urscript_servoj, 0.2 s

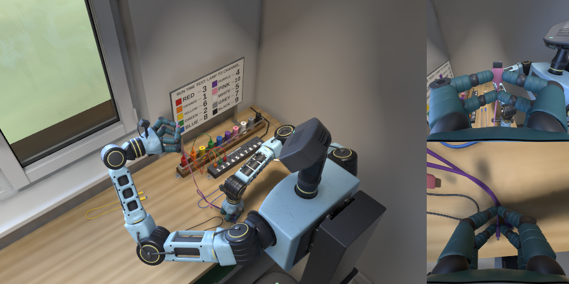R joints 73 11 -99 107 66 -85 -165, 334 41 18, 9 -1 -100, -10 -100 0, 0, tips 18 -6 132, 19 5 133, -19 9 132, -19 -9 132. L joints 64 43 -8 90 142 -89 58, 406 194 551, -17 -99 0, -99 17 0, 10, tips 19 13 108, 19 -14 109, -19 -7 109, -19 6 109. Torso joints 678. Base. Camera -286 624 1294, 56 -44 -70, -64 -77 -2
servoj([1.2775, 0.1840, -1.7310, 1.8628, 1.1444, -1.4803, -2.8846]) # right
rq_move(255) # right
set_thumb([0.018, -0.006, 0.132]) # right
set_index([0.019, 0.005, 0.133]) # right
set_middle([-0.019, 0.009, 0.132]) # right
set_ring([-0.019, -0.009, 0.132]) # right
servoj([1.1197, 0.7571, -0.1408, 1.5725, 2.4731, -1.5566, 1.0175]) # left
rq_move(232) # left
set_thumb([0.019, 0.013, 0.108]) # left
set_index([0.019, -0.014, 0.109]) # left
set_middle([-0.019, -0.007, 0.109]) # left
set_ring([-0.019, 0.006, 0.109]) # left
set_torso([0.678])
set_base([0.000, 0.000, 0.0000])

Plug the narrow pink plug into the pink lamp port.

servoj([1.2769, 0.1842, -1.7319, 1.8627, 1.1422, -1.4786, -2.8839]) # right
set_thumb([0.018, 0.010, 0.123]) # right
set_index([0.019, -0.018, 0.119]) # right
set_middle([-0.019, -0.013, 0.120]) # right
set_ring([-0.019, 0.013, 0.120]) # right
servoj([1.2568, 0.7508, -0.1707, 1.4777, 2.4800, -1.5880, 1.0698]) # left
rq_move(255) # left
set_thumb([0.019, 0.011, 0.108]) # left
set_index([0.019, -0.010, 0.107]) # left
set_middle([-0.019, -0.003, 0.106]) # left
set_ring([-0.019, 0.002, 0.106]) # left
set_base([0.000, 0.000, 0.0002])
